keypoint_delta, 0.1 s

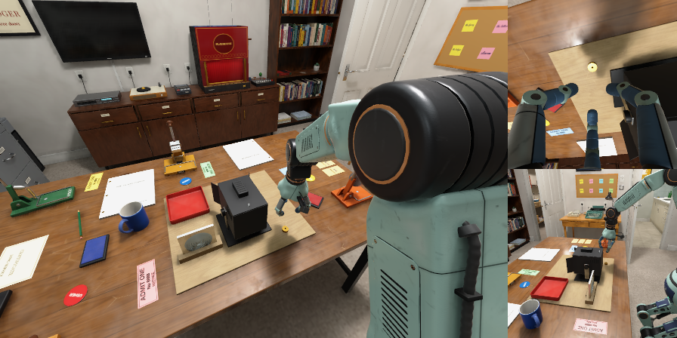R 120 529 479, -2 99 14, -95 -7 31, 49, tips 0 -33 146, 28 16 147, -28 16 146. Base. Camera 1431, 0 60 80, 100 0 0

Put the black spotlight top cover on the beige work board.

R504472474482502531501471575t500499500i502501500m498501500 B500500500
